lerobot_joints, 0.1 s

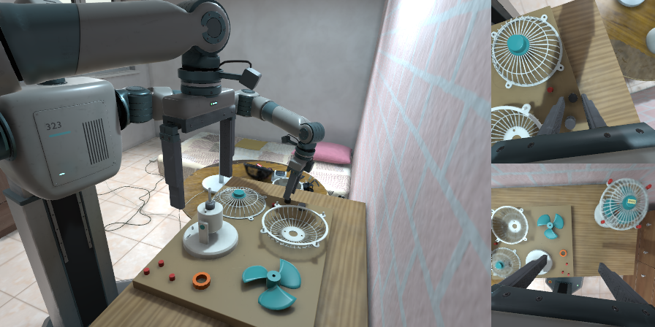R joints 116 18 -92 86 -66 97 -110, 596 -36 363, 0 0 -100, 0 -100 0, 128. L joints 84 63 -91 86 92 -95 23, 563 507 70, -21 1 -98, 0 100 1, 42. Torso joints 673. Base. Camera 889 -386 611, -46 78 -41, 85 52 3
{"right_j1.pos": 115.9, "right_j2.pos": 17.7, "right_j3.pos": -92.4, "right_j4.pos": 86.2, "right_j5.pos": -65.8, "right_j6.pos": 96.9, "right_j7.pos": -110.5, "right_grip.pos": 100, "left_j1.pos": 84.1, "left_j2.pos": 63.1, "left_j3.pos": -91.0, "left_j4.pos": 86.4, "left_j5.pos": 91.9, "left_j6.pos": -94.5, "left_j7.pos": 23.4, "left_grip.pos": 33, "t1.pos": 673.4, "forward.pos": 0.0, "left.pos": 0.0, "turn_left.pos": 0.0}

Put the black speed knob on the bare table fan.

{"right_j1.pos": 115.9, "right_j2.pos": 17.7, "right_j3.pos": -92.4, "right_j4.pos": 86.2, "right_j5.pos": -65.7, "right_j6.pos": 97.0, "right_j7.pos": -110.5, "right_grip.pos": 100, "left_j1.pos": 82.4, "left_j2.pos": 63.5, "left_j3.pos": -91.7, "left_j4.pos": 87.0, "left_j5.pos": 91.3, "left_j6.pos": -92.1, "left_j7.pos": 23.7, "left_grip.pos": 33, "t1.pos": 673.0, "forward.pos": -0.1, "left.pos": -0.1, "turn_left.pos": 0.0}
